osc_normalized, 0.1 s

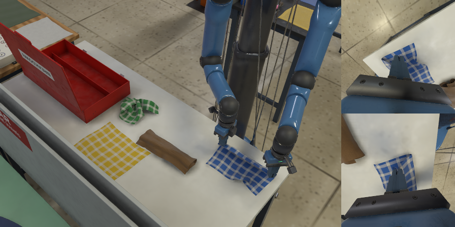R 369 -165 88, -1 2 -100, -75 66 2, 3. L 536 15 95, 5 -3 -100, 14 -99 3, 2. Base. Camera 1374 -416 1305, -69 1 -72, -1 100 3

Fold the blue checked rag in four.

[-0.014, 0.011, 0.037, -0.028, -0.028, 0.001, 0.88, -0.019, 0.012, 0.034, 0.000, 0.000, 0.000, 1.00, 0.000, 0.000, 0.000]
